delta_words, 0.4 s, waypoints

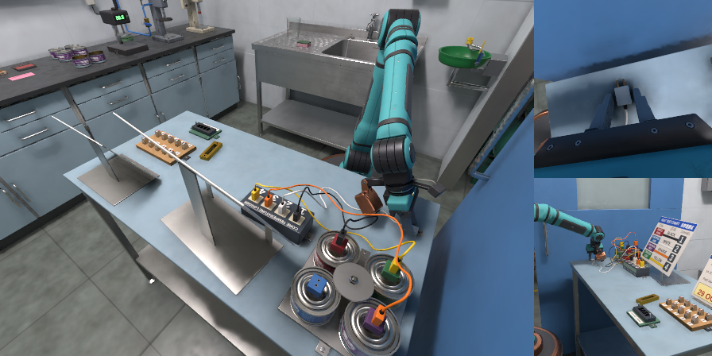R 390 561 418, 41 87 -28, -57 0 -82, 35. Base. Camera 584, -1 67 74, 100 2 0

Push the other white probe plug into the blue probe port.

R down 5 away 1 tipaway 0 B500500500
